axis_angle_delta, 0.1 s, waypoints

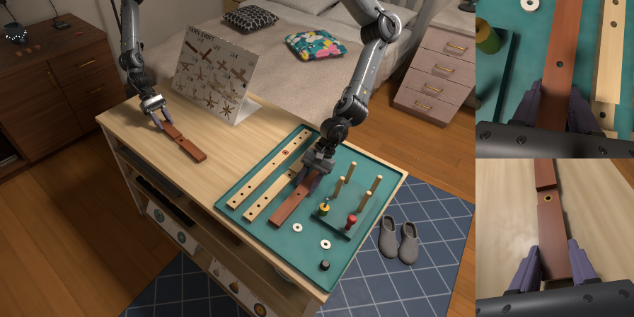R 428 -91 21, 10 74 -67, 99 -13 0, 39. L 333 524 26, 52 0 -85, -1 -100 0, 39. Base. Camera 948 739 825, -52 -44 -74, -64 76 0

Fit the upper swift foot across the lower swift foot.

right position: 0.0 0.0 0.0; rotation: -0.85 0.21 -0.48 0.2; gripper: 3.0
left position: 0.2 -0.6 2.6; rotation: -0.43 -0.90 -0.11 0.6; gripper: 3.0
base: 0.0 0.0 0.0
